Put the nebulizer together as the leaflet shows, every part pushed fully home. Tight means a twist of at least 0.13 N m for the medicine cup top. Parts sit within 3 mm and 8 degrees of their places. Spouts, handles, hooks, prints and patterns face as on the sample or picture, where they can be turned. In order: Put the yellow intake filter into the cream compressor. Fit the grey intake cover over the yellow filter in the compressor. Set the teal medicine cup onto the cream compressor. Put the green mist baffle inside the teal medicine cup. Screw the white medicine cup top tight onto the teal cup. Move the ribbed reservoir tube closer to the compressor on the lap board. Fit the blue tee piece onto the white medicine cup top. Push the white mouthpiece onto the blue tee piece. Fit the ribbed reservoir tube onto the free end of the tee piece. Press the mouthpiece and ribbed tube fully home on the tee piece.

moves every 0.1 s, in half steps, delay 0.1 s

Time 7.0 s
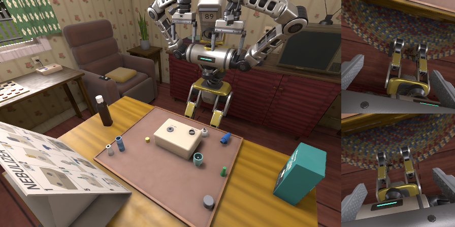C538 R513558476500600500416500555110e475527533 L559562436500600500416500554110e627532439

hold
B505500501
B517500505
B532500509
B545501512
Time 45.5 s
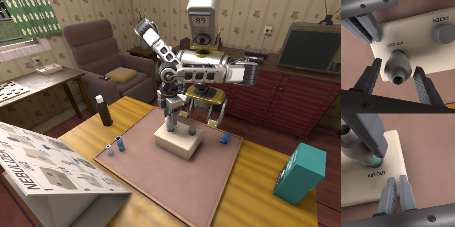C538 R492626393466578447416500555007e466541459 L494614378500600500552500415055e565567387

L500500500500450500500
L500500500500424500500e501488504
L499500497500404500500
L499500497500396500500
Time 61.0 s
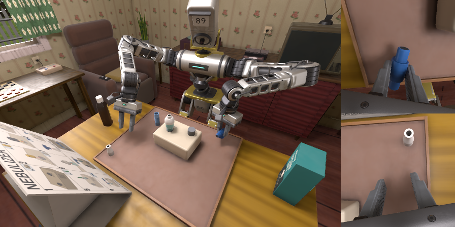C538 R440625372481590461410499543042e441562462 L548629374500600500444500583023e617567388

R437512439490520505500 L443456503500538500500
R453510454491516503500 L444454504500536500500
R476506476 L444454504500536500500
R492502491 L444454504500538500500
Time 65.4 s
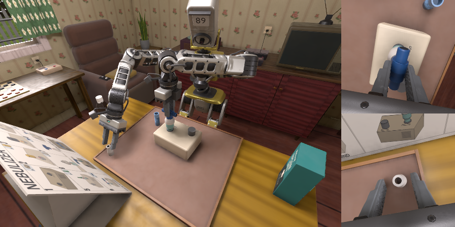C538 R427634359473587458416500554042e445572453 L493605378500600500558500581023e564561390

hold
hold
R500500500500500500467
hold
hold
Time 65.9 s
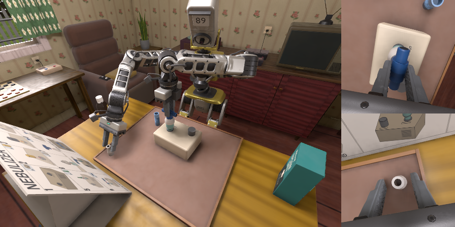C538 R427635359473587458416500554019e445573453 L493605378500600500558500581023e564561390

hold
R502498501
R506482502501504496500
R510468507501506490500
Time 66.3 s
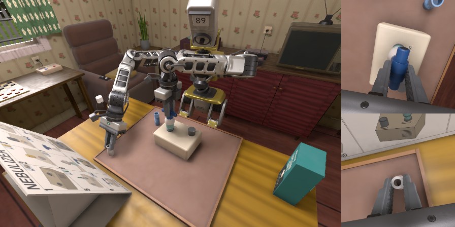C538 R427634359474587459417501555017e446573453 L493605378500600500558500581023e564561390

R521472515500512481500
R528482519500518473500
R531484520503520470500
R535486521504518468500
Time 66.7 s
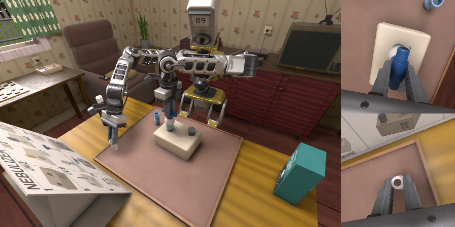C538 R432629362483590461424513563017e444570455 L493605378500600500558500581023e564561390

R533486523502518467500
R533486521501520469500
R533484521501520469500
R533484521501520469500
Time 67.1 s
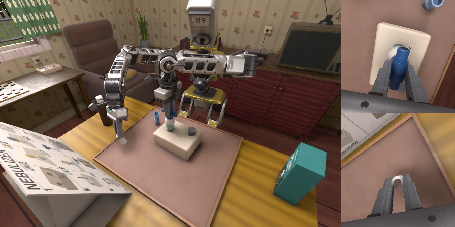C538 R439626367500593463439529574017e441569459 L493605378500600500558500581023e564561390

R533484521502520467500
R533484521504518468500e488494519
R534484519503518470500
R534482519501520469500
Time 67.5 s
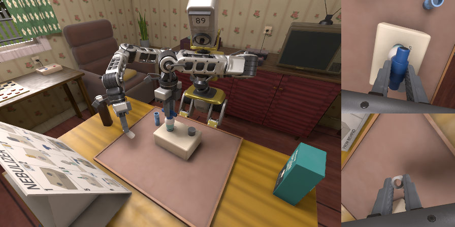C538 R447622372519591464462541583017e437567464 L493605378500600500558500581023e564561390

R533482521501520469500
R531482520501518469500
R532484518501518469500
R532484518501520469500
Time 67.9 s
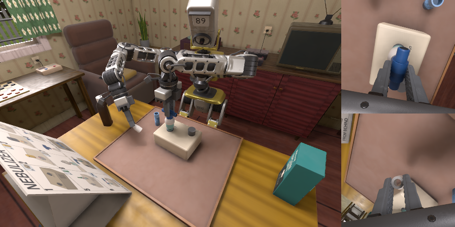C538 R455618377534585460485547587017e432568471 L493605378500600500558500581023e564561390

R532482518502520467500
R532480518502518467500
R532480518501518469500
R532480518501520469500
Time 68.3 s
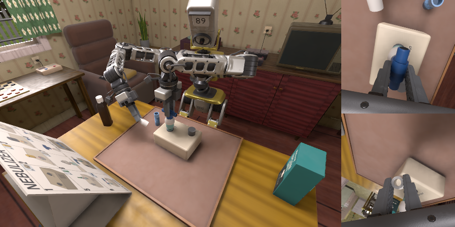C538 R462613381547576455510546588017e428569477 L493605378500600500558500581023e564561390

R532480518501520469500
R530480518503518470500e488500532
R530480518503518470500
R530480518501520469500
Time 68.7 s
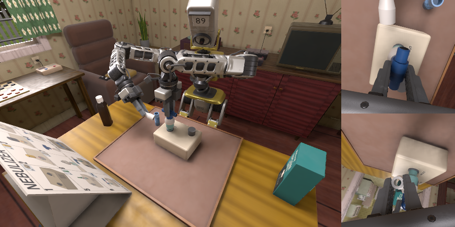C538 R469609385557564448533539586017e425570484 L493605378500600500558500581023e564561390

R530480520501520469500
R528480517501518469500
R525484514500514473500
R517488512502512480500
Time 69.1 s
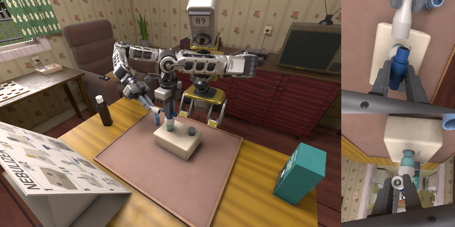C538 R475605389562551440553529580017e423572491 L493605378500600500558500581023e564561390

R508492507501506490500
R504498501
R501502498500500500500
hold
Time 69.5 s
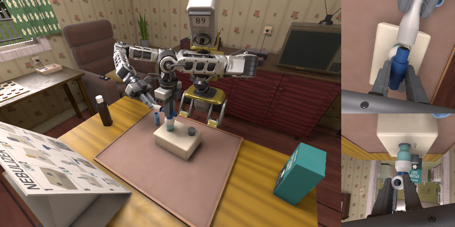C538 R476604390563548439556526578017e422573493 L493605378500600500558500581023e564561390

R500500500
R503500499500502500500
R507500498 L500500500500500500500
R510500495
R513502493
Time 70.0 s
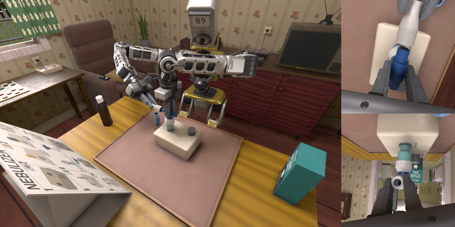C538 R477604389562548438557526578017e423572492 L493605378500600500559501581023e564561390

R511502493
R511500493 L499500502
R513500493 L497500503
R515500492 L494500506
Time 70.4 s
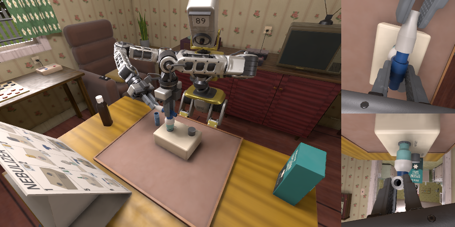C538 R479604388562548438557526578017e423571491 L493605378500600500558501581023e564561390

R520500489
R523500486
R526500485 L490500512
R528500485 L485500514
